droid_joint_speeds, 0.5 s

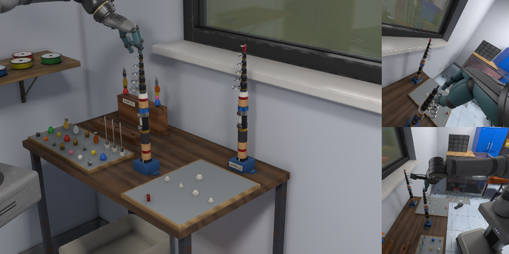R joints -31 38 -50 69 -14 69 101, 578 -125 376, 30 -11 -95, -18 -98 6, 9, tips 13 24 105, 13 55 106, 5 37 62. Torso joints 564. Base. Camera -677 -905 748, 83 41 -38, 43 -90 -2

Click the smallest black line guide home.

[0.16, 0.30, 0.06, -0.45, 0.01, 0.34, -0.12, 0.88, 0.000, 0.000, 0.000, 0.000, 0.000, 0.000, 0.000, 0.000, 0.000, 0.000, 0.000, 0.000, 0.000]
